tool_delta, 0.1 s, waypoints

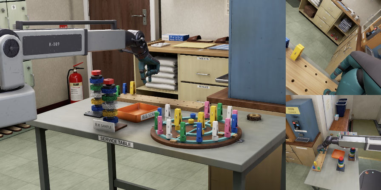R 7 431 2026, 0 100 -1, 56 1 83, 10, tips 15 27 122, 15 68 123, 6 36 87, -8 31 78, -19 32 71. Base. Camera 542, -1 24 97, 100 3 0

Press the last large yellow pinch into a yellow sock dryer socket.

R591534503502501500499t500501500i501501500m500500499r500500500l500500500 B500500500
